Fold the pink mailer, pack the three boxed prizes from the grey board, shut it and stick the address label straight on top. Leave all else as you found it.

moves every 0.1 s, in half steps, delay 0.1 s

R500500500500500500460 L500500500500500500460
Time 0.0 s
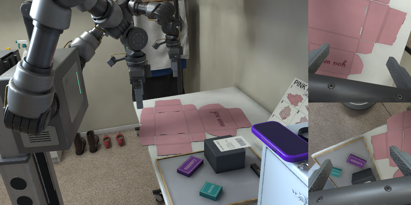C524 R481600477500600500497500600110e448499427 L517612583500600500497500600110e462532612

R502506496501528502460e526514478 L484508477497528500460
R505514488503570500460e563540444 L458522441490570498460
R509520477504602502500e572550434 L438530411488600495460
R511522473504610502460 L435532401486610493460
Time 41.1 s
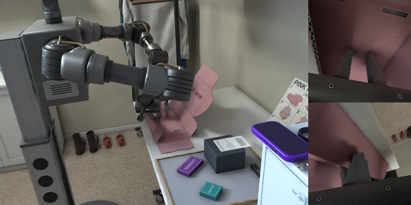C524 R488657553507584554401499514000e514581462 L500666569506596472598500520026e477571640

R503498500503502497500
R471486493507500496500e498506491
R446484488513504497500e493522485
R433494486516510497500e485548482
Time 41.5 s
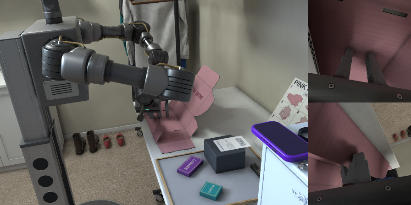C524 R485655552509582556401500515000e514582461 L501666569506596472598500520026e477571640

R433510489519516497500
R437524490521522498500
R455528475510516497500
R480520451492498496500
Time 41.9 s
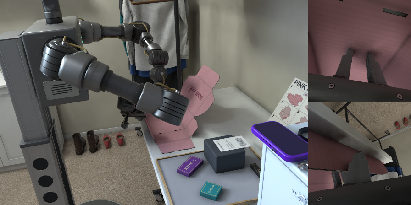C524 R470658549518574564404500527000e503603452 L501666569506596472598500520026e477571640

R502508441479480497500
R513508437475474498500
R513508434472474500500
R512508430473474502500
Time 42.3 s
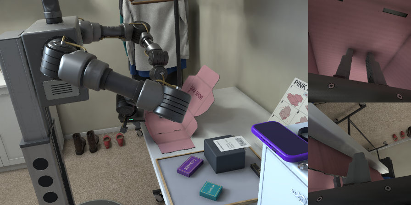C524 R471659537511583555401505512000e510590452 L501666569506596471598500520026e477571640

R512506430474472503500e519428489
R510508431474470503500e516438481
R511506433475470505500
R510506431477470507500
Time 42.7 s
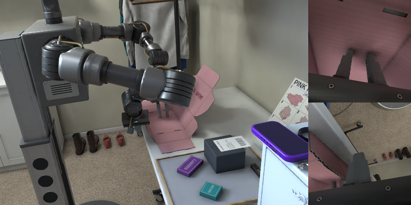C524 R472660523500591541400504491000e512578448 L501666569506596472598500520026e477571640

R507504447481476505500
R505502472
hold
hold
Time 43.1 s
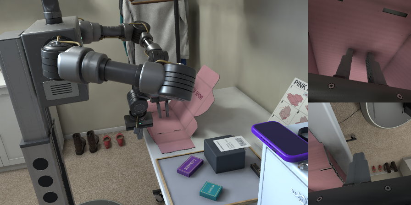C524 R473660516494594534402500481000e512573445 L501666569506596472598500520026e477571640

hold
hold
R526498497500498500500
R549496493
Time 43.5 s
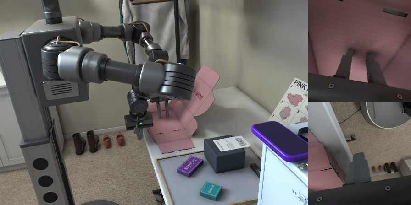C524 R474660516493594533402500480000e512573444 L501666569506596472598500520026e477571640

R564490496500498500500
R562484503
R557478515e506462498
R553476526
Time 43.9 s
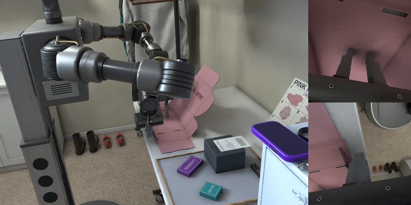C524 R486657516493594533402500479000e512567440 L501666569506596472598500520026e477571640

R545478538
R537480550
R525484558
R513488562497500500500
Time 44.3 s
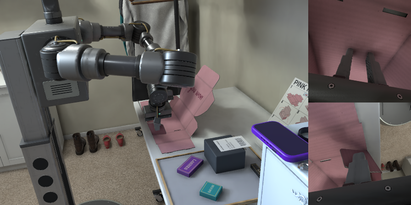C524 R493653525493594533402500479000e514563448 L501666569506596472598500520026e477571640

R499496561490500498500
R489500559486500496500
R476508552483500496500
R468512545482500497500
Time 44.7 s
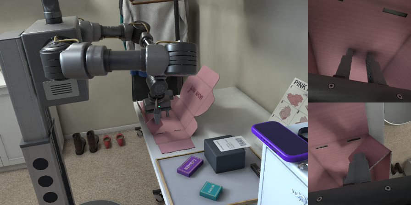C524 R491653536495597525402500479000e517561467 L501666569506596472598500520026e477571640

R459518535485500497500e492498606
R455520525489500496500
R468516511493500498500
R491506502498500501500
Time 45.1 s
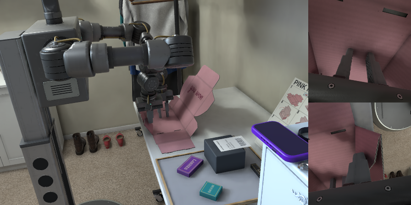C524 R483656541497599517402500479000e516561484 L501666569506596472598500520026e477572640

R529490494505500503500
R555478485511500504500
R561478464517500504500
R549484446521500503500
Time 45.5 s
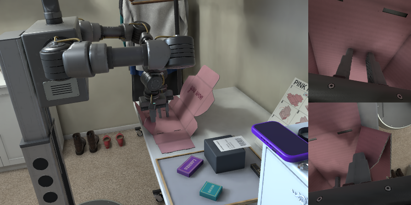C524 R491653538495597523402500479000e517560471 L501666569506596472598500520026e477572640

R535494429519500505500
R529502426514502504500e484508375
R562506440506516500500e483498412
R607508460499530496500e489490444
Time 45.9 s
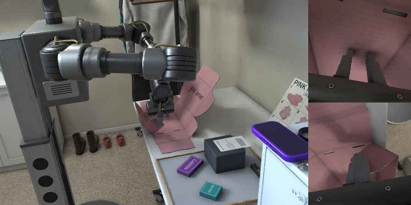C524 R499652524495594533401500483000e514561447 L501666569506596472598500520026e477571640

R636508469498538494500e491492468
R642508470498540494500
R643508474502542496500
R639510482510542497500
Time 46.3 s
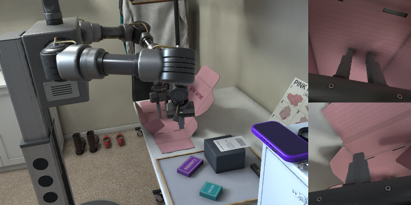C524 R526654518507594532401504510000e513561441 L501666569506596472598500520026e477572641

R621518508527540501500
R598528535546534505500e484564472
R553546566560520509500
R514556582564504511500
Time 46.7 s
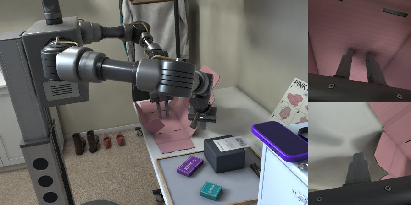C524 R545658523512583554405494531000e510572437 L501666569506596472598500520026e477571640

R493544563545498507500
hold
hold
R498500504503500500500
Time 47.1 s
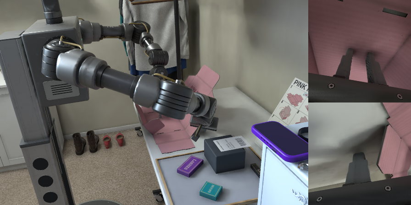C524 R544664531510572569405486528000e508583437 L501666569506596472598500520026e477571640

hold
hold
R483500483502502490500
R465496467503506482500
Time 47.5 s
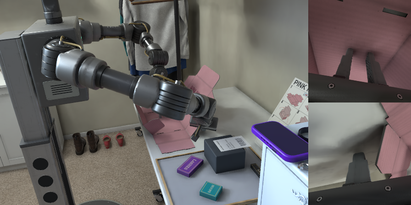C524 R543664531511571570405487528000e507583435 L501666569506596472598500520026e477571640

R453486463502504472500
R452472477502498465500
R450466493495488457500e481490459
R450466508487480456500
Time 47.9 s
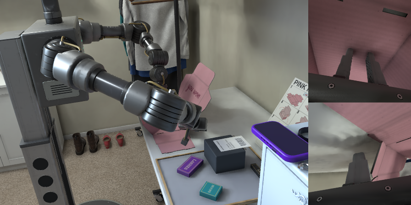C524 R533659525527566570404510528000e501584423 L501666569506596472598500520026e477571640

R456470522477472457500
R462476529469468463500
R470482539465466480500
R474486543461470497500
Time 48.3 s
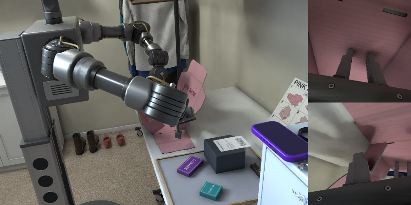C524 R525653530530572563407536503000e505578428 L501666569506596472598500520026e477571640

R480492548453482503500
R486498548449496498500e558422668
R494502542448508488500
R500504537448514478500
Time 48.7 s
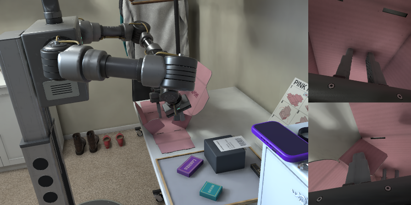C524 R521652539528588538408536486000e516564457 L501666569506596472598500520026e477571640

R507510539453514469500
R512512545461514463500
R523522549478510464500
R531530547491506471500
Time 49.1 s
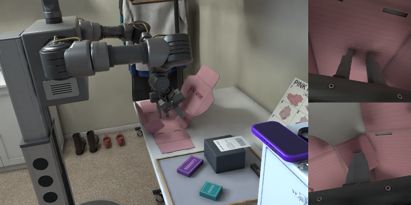C524 R523655547550586513416551482000e514561494 L501666569506596471598500520026e477571640

R528526527500502484500
R511510507502502496500
R489488478503500513500
R474472459506496526500e525460424
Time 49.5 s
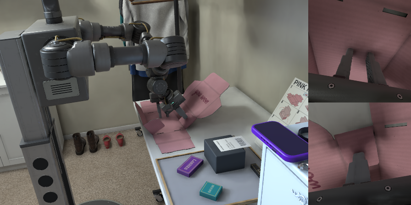C524 R525657549553584513418555483000e513564496 L501666569506596472598500520026e477571640

R477474451518492534500
R487484453531490537500
R498494457542488535500
R503496461549488527500
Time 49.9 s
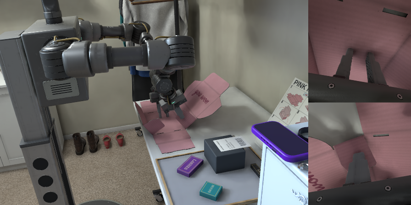C524 R521653541535590527410540485000e517560476 L501666569506596471598500520026e477571640

R511500460553490513500
R511500454547496503500
R487486456513498510500
R455466465472496523540e517422530
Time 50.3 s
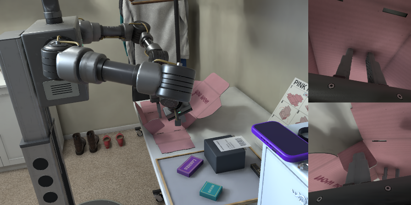C524 R521652531525580554407535491000e510571436 L501666569506596472598500520026e477571641

R438454482446494529540e541376614
R438458489435498528540
R449462504431500527540
R460466518434502521540
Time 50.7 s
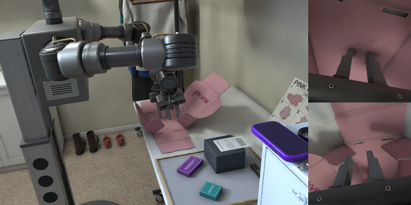C524 R509643529506598520403510479042e516549461 L501666569506596472598500520026e477572640

R477478519455502515540
R491492511480500507540
R500500500494500502539
hold
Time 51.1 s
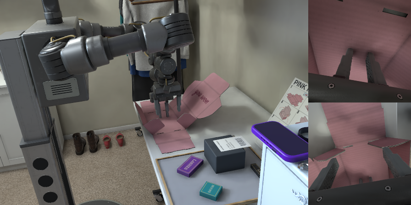C524 R506640531500600500402500479099e516544478 L501666569506596471598500520026e477572640

hold
hold
R529512512500500503500
R550522518500502506500
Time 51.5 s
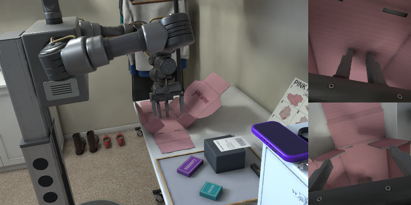C524 R507641532500600500402500479110e516544479 L501666569506596472598500520026e477572640

R543526514497502513500
R516522507497500515500
R492516499
R474512493
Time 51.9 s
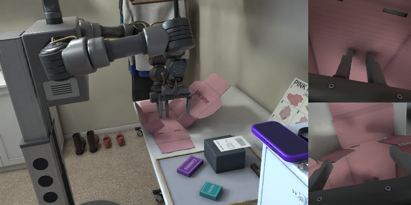C524 R512644534493600499402492480110e516547480 L501666569506596472598500520026e477572640

R467514491500500500500
R467516491499500498500
R478520495501500492500e501504502
R490520498503498487500
